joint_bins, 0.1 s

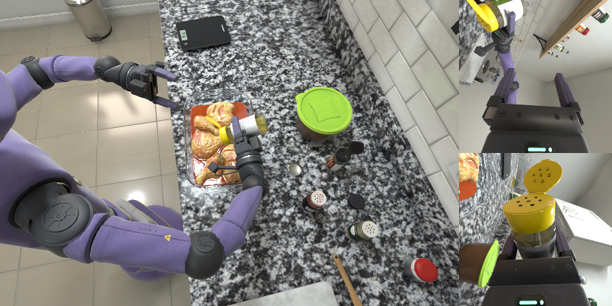R joints 78 72 -105 78 -148 -48 -67, 449 -262 217, 70 72 0, -31 30 90, 53. L joints 69 29 -67 105 104 -17 80, 378 -111 328, 21 -98 0, 33 7 94, 68. Torso joints 483. Camera 141 -431 828, 34 22 -92, 57 -82 1

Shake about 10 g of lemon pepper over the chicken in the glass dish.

130 135 135 140 120 135 100 164 128 128 128 128 128 128 128 255 128
